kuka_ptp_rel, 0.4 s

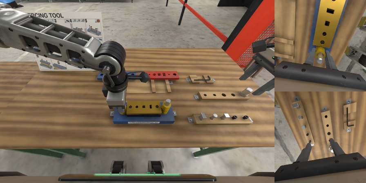R joints 129 84 -122 110 -84 95 -64, 362 -410 1011, 0 -1 -100, 100 1 0, 62. L joints 104 26 -109 124 -86 72 5, 316 60 938, 0 0 -100, -100 -1 0, 31. Torso joints 418. Base. Head 0 52. Camera 115 0 1284, 62 0 -79, 0 -100 0

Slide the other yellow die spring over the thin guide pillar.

R: PTP_REL {A1 -3.35, A2 -10.55, A3 -0.15, A4 -1.56, A5 3.80, A6 -5.91, A7 7.00}
L: PTP_REL {A1 1.53, A2 0.76, A3 1.54, A4 0.17, A5 2.36, A6 1.34, A7 -0.92}
L: GRIP(46.2)
